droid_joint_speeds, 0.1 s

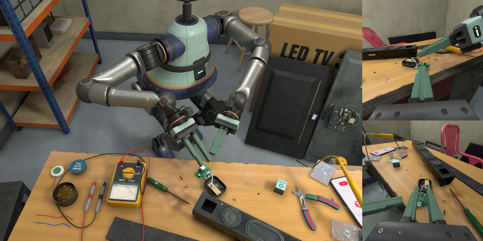R joints 118 81 -112 121 47 -50 -121, 544 -368 797, 88 -4 -47, -4 -100 0, 20. L joints 96 -11 -110 63 136 4 151, 526 -305 771, 36 -91 -21, -93 -37 1, 0. Torso joints 40. Camera 868 -744 1521, -51 44 -74, 65 76 0

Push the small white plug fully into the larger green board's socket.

[-0.23, -0.15, -0.08, -0.18, -0.29, 0.21, 0.24, 0.75, -0.39, -0.23, 0.32, -0.51, -0.26, -0.26, -0.20, 0.98, 0.000]
